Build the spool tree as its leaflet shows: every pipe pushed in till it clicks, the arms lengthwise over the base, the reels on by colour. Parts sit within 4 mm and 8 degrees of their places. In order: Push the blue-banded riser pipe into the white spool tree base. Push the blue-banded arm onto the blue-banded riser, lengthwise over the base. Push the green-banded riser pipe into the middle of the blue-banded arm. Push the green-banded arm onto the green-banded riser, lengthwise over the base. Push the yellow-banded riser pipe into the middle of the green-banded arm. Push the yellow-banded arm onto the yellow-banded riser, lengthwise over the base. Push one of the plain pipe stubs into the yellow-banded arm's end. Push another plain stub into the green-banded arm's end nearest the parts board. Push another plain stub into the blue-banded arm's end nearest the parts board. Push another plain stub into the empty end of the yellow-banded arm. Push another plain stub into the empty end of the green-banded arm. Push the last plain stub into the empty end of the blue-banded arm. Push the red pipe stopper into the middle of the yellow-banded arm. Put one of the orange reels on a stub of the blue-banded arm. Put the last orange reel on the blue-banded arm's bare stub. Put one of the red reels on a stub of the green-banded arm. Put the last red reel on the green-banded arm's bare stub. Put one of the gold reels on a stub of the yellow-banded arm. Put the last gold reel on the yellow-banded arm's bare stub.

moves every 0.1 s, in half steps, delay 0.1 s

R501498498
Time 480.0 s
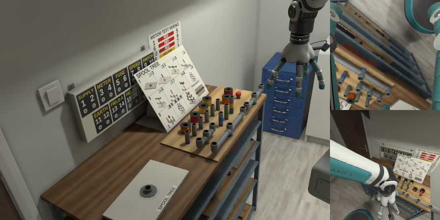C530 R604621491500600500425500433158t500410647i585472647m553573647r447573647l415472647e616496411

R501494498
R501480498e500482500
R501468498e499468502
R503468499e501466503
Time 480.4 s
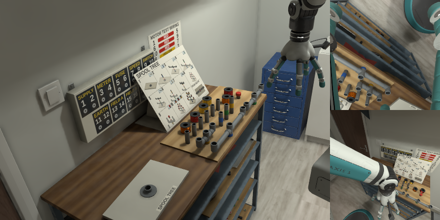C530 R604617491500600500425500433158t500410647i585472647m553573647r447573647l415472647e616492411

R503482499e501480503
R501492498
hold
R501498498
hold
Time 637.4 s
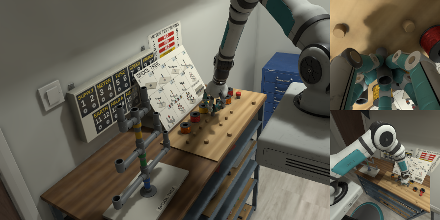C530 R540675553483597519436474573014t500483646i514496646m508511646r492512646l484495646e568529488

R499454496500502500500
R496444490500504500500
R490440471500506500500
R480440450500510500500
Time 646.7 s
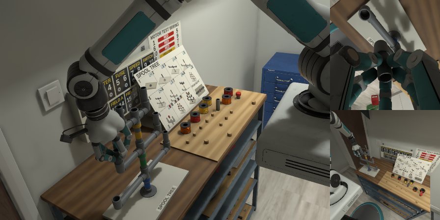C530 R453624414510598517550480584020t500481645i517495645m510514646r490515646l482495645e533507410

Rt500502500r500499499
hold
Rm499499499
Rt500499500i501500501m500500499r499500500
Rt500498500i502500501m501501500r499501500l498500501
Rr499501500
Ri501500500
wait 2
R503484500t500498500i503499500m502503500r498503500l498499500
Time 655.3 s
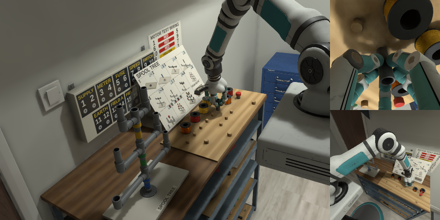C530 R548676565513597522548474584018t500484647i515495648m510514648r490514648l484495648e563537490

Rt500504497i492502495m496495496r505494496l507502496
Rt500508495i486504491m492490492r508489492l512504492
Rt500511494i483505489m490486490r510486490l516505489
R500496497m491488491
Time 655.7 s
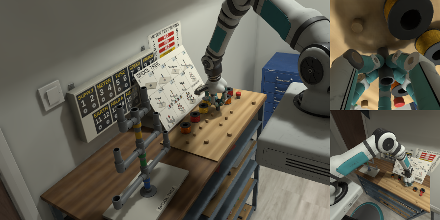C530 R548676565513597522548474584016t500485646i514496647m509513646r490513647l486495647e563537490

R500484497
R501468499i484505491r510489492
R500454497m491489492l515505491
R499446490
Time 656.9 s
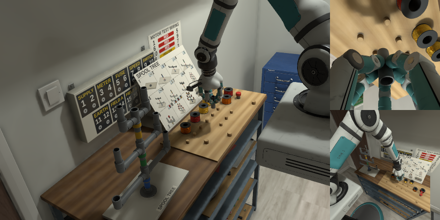C530 R535655530512597523548474584015t500485646i514496647m509512646r490513646l486495647e559511469

R468484399497502500500
R466484397
R466482400i483504490r511489491
R466482400
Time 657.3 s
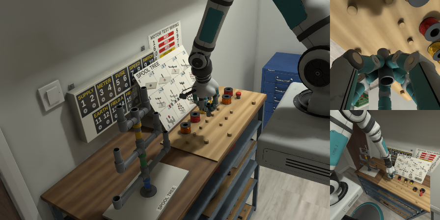C530 R527651508512597522549475584015t500485646i514495647m509512646r491513646l486495647e555504457

R466484400497500503500
R466484400
R468484401
R468484401497500500500
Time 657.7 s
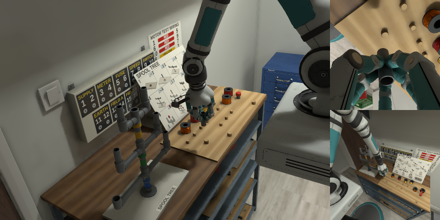C530 R519648485512597522549476584015t500485646i514495647m510512646r491513646l486496647e553499444

R466484400r510489492l516504491
R466484400
R466484400
R465484401496500501500
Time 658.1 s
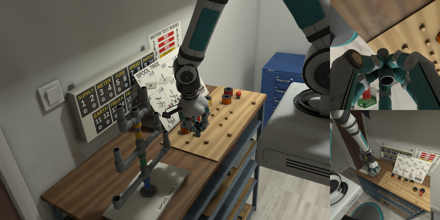C530 R512645466512597521549476584015t500485646i514495647m510512646r491513646l486495647e552496432

R463484403
R459484404
R458486405
R456488404497500503500
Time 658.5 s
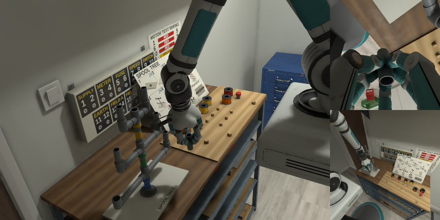C530 R503642444511597520549477584015t500485646i514495647m510512646r491513646l486495647e550495422

R455488405
R455488405i483505490m490490493r509489492l516503490
R450488407497500500500
R448490406
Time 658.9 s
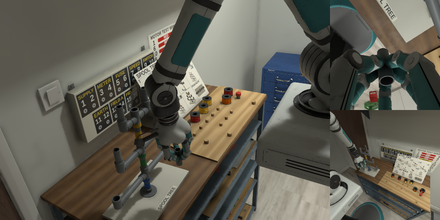C530 R493640423511597520549478584015t500485646i514495647m509513646r491512646l486495646e547497413

R449490408496500501500
R448490409
R443490413
R439490418
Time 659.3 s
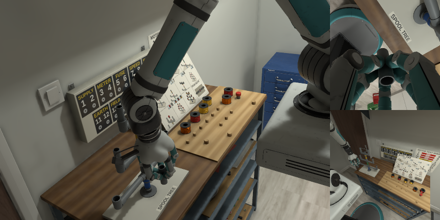C530 R480638403510598519549479585015t500485646i514496647m509513646r491512646l486495646e541501405

R427492431
R415494448
R407494475
R404496500497500503500
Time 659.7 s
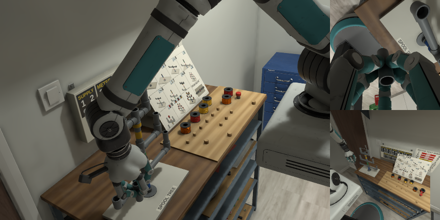C530 R462637391511598518549479585015t500485646i514496647m509513646r491512646l486495646e532510399

R415498520m491489492r510490492l515505490
R431502532
R461506543
R487510551
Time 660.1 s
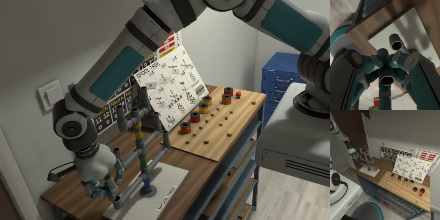C530 R446638399510598517549480585015t500485646i514496647m509512646r491513646l486495646e523518402

R506508547
R515506533
R512504516
R507500504
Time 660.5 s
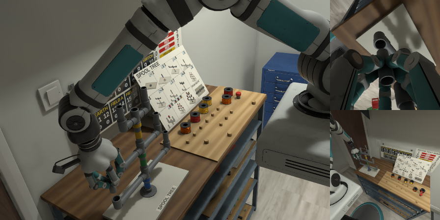C530 R447640405509598517549480585015t500485646i514496647m509512646r491513646l486495646e523518405

hold
hold
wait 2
R506498503
hold
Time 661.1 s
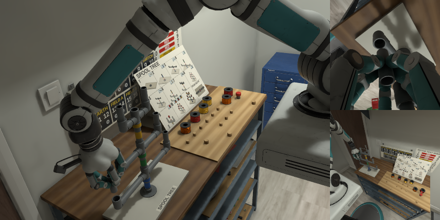C530 R448640405510598517549480585015t500485646i514496647m509512646r491513646l486495646e524518406

hold
hold
R504510499501494501500
R504522496501488501500
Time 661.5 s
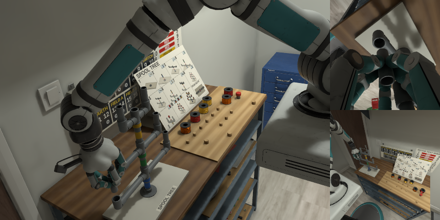C530 R448641405509598518548480586015t500485646i514496647m509512646r491513646l486495646e523518405

R504528496i482504489l515504491
R503528497499496501500
R503524500
R504516502
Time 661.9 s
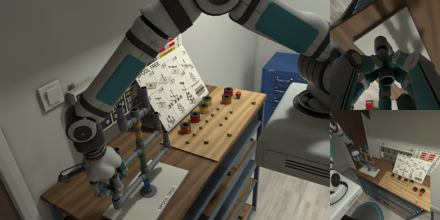C530 R448648404508598518544481588015t500485646i514495647m510512646r491513646l486495646e521520405

hold
R503500500
hold
hold
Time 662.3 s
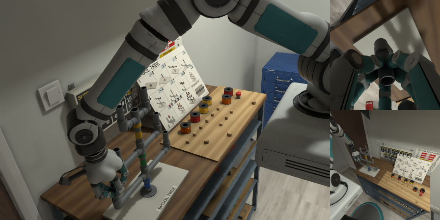C530 R448648404508598518544481588015t500485646i514495647m510512646r491513646l486495646e521521405

R503504500t501514492i475507483m487484487r514484487l521506486
R504508502t501517490i472508480m484481484r516481484l525507483
R503512503499500501500t501517490i472508479l525507482
R504512504497500503500t501517490
R506512503494500503500t501517490m484481484
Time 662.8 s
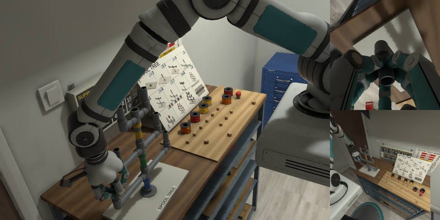C530 R448651405507598517544482588014t500485646i514496647m509512646r491512646l486495646e520522405

R506512503494500503500
R505516506497500503500
R507520507496500501500
R508520506i474508482m485479483r516479483l525508483
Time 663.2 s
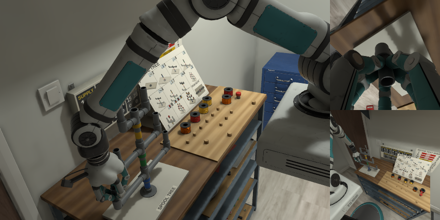C530 R448652404505599515544484588014t500486646i514496646m509512646r491512646l487496646e520522405

hold
R508512506496500501500
R508504506499500501500
R507498504500500500500
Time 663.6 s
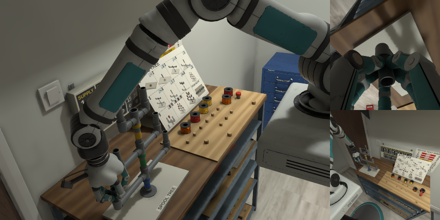C530 R448652404506599516544483588014t500486646i514496647m509512646r491512646l487496646e520522405

R506494503501500499500
R504492502501500499500
R503490500501502499500
hold
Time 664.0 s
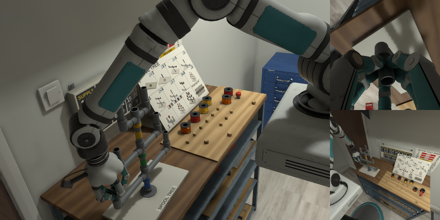C530 R448651405507598517544481588014t500486646i514496647m510512646r491512646l487495646e520522405

hold
Rt500514491i478507485m487483486r513483486l520507486
Rt500506497i491503495m495493495r505493495l508503495
Rt500499500i501500500m500500501r500501500l500499500
Rm500501500
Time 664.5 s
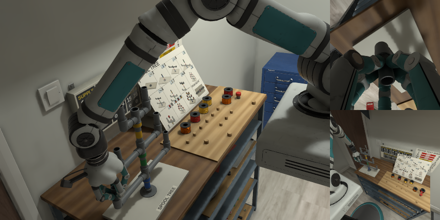C530 R448651405507598517545481588016t500485646i515496647m510513647r490513647l485495646e520522405

Rt500499500r500500499l500500499
Ri500500499m500500499r500500499l500500499
Rt500498499i502499499m501501499r499501499l498500499
Rt500498499m502502499r498502500l497500500
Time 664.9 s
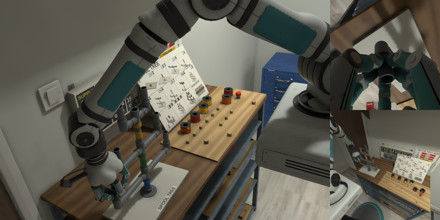C530 R448650405507598517545481588020t500483646i517495647m511514647r489514646l484494646e520522405

hold
Rt500499500i502499500m501501500r499501500l498499500
Rr500501500
Rt500499501
Rm500501501l499500501
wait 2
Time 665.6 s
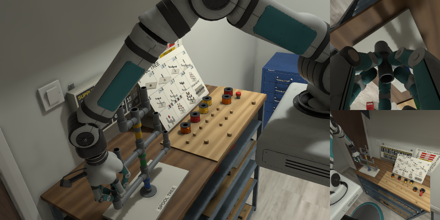C530 R448650404507598517545481588025t500480647i519494646m513517647r488516646l481494647e520522405

R503482500t500498500i501499500m500501500r499501500l499500500
R501466499t500495500i505498500m502504500r497504501l495499500
R499452493t500491500i508497500m504506500r495507501l492497500
R496450484m505506500r496507500
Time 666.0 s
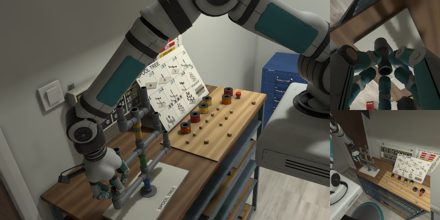C530 R447643403507598517545481588036t500474647i524492646m515521647r485521647l476492647e522519405

R488460470i505498500m503504500l495498500
R488476459
R511486456500498500500r499501500
R542490463500496500500
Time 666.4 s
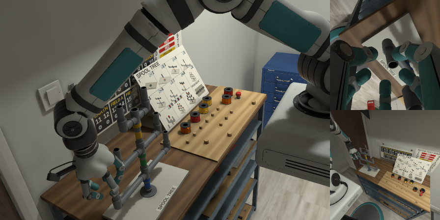C530 R446638396507598518544481588042t500471647i528491646m517523647r483524646l472491647e524518401

R574494477500494500500
R597498489497490500500
R606500513497488500500
R604502537499488499500
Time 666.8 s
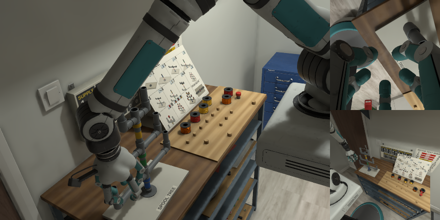C530 R468638395505598517537482591043t500471647i528491646m517523647r483524646l472491647e535507401

R595504557499488499500
R586504570496486498500
R575504583497486497500
R567504591499484499500
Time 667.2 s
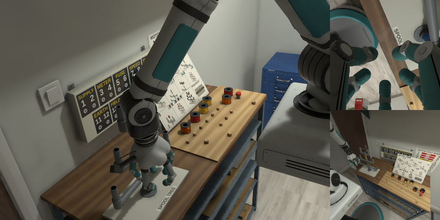C530 R484639408505599516528484595043t500471647i528491646m517523647r483524646l472491647e545498408

R561506594499484499500
R559506595499484499500
R558506597499482499500
R557506598497480500500
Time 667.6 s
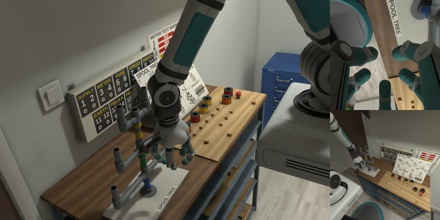C530 R496641429504599514515485598043t500471647i528491646m517523647r483524646l472491647e551494417

R555508596497480500500
R555508596499482499500
R554508598499482499500
R554508598499480499500
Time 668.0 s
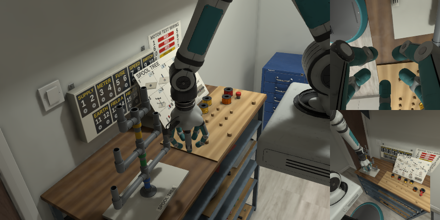C530 R509644453502599512499488599043t500471647i528491646m517523647r483524646l472491647e556493427

R554508598499478499500
R552508599500480500500
R552508599500480500500
R552510599499478499500
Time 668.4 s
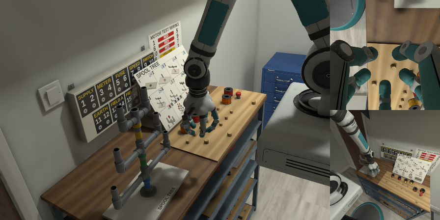C530 R519646472500599510485490598043t500471647i528491646m517523647r483524646l472491647e559494438

R551510601499480499500
R551510601499480499500
R551510601499480499500
R552510599499480499500
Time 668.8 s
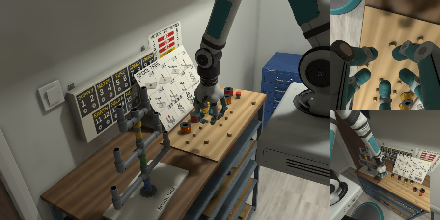C530 R530648494499600508469492595043t500471647i528491646m517523647r483524646l472491647e563497450

R552510599499480499500
R551510601499480499500
R551510601499480499500
R551510598499480499500
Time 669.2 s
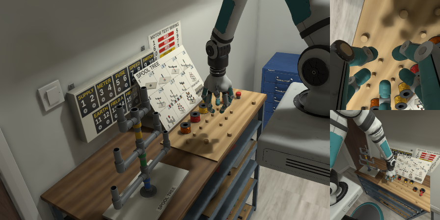C530 R541651516499600506455495589043t500471647i528491646m517523647r483524646l472491647e568503463

R551510598499480499500
R551508598499482499500
R551510598499482499500
R549510596499482499500
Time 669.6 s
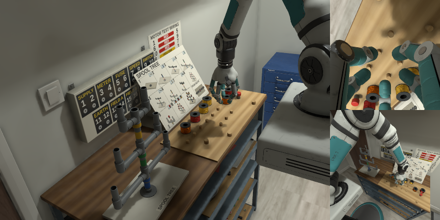C530 R552653538499600503442497582043t500471647i528491646m517523647r483524646l472491647e573511475

R549510596499484499500
R551510598499486499500
R552510596499486499500
R551508595500486500500
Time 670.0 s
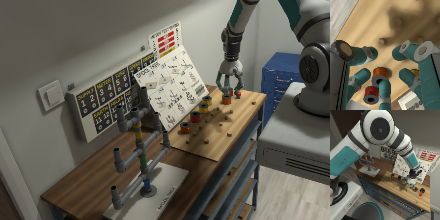C530 R565656562499600500432499573043t500471647i528491646m517523647r483524646l472491647e578523487

R549508596500486500500
R548510595501488499500
R547510588501490499500
R540506578500492500500
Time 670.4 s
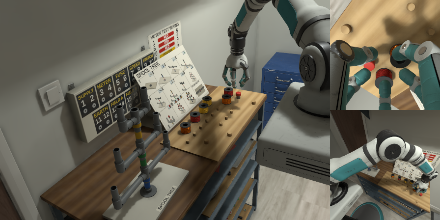C530 R575659583499600499426500567043t500471647i528491646m517523647r483524646l472491647e584539496

R529504557500494500500
R520502536
R509500516
hold
